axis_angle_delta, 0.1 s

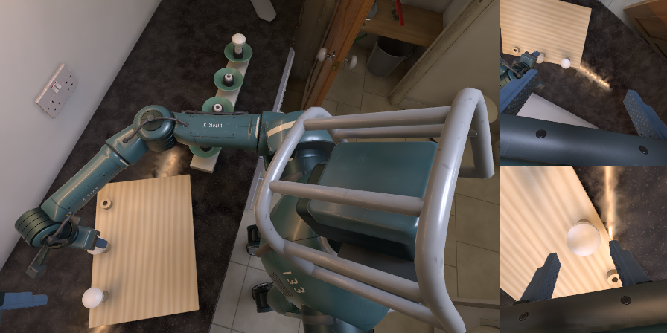R 588 -98 118, 0 1 -100, 96 -29 0, 64. L 447 102 546, 0 0 -100, 0 100 0, 110. Base. Camera 227 49 903, -11 -38 -92, -99 12 7

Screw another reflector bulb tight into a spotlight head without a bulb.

right position: 0.1 0.1 -0.4; rotation: 0.01 -0.44 -0.90 0.2
left position: 0.0 0.0 0.0
base: 0.0 0.0 0.0
